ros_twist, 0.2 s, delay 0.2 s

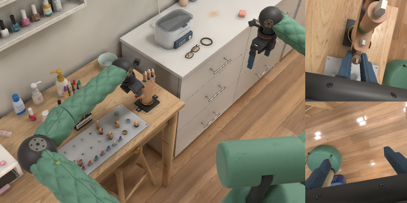R 464 -630 267, 0 0 -100, 0 -100 0, 110. L 777 -218 116, 2 -38 -92, -100 -6 0, 17. Base. Camera -106 528 1313, 49 -47 -74, -68 -73 1

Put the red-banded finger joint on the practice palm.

right_twist: {linear: {x: 0.000, y: 0.000, z: 0.000}, angular: {x: 0.00, y: 0.00, z: 0.00}}
right_gripper: {position: 0.110}
left_twist: {linear: {x: 0.000, y: 0.000, z: 0.000}, angular: {x: 0.00, y: 0.00, z: 0.00}}
left_gripper: {position: 0.032}
cmd_vel: {linear: {x: 0.000, y: 0.000}, angular: {z: 0.00}}
